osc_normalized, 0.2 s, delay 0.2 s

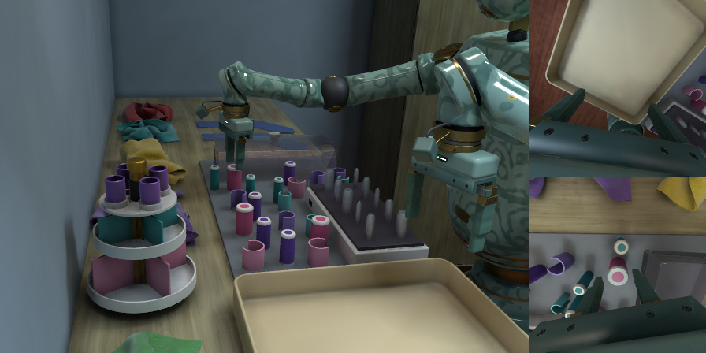R 644 -280 869, 0 0 -100, 28 -96 0, 51. L 415 364 993, 0 1 -100, 35 -94 -1, 110. Base. Camera 797 1009 1331, -17 -92 -36, -99 16 4

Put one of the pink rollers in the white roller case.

[0.002, 0.002, -0.033, 0.000, 0.000, 0.000, 0.08, 0.000, 0.000, 0.000, 0.000, 0.000, 0.000, -1.00, 0.000, 0.000, 0.000]
